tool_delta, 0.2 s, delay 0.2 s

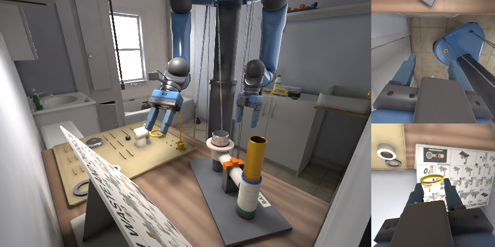R -92 225 494, -30 73 -62, 90 0 -43, 45. L 262 298 710, -6 99 -10, -54 5 84, 70. Base. Camera 1268, 0 39 92, 100 1 0

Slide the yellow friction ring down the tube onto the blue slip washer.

R463595466488501488490 B500500500
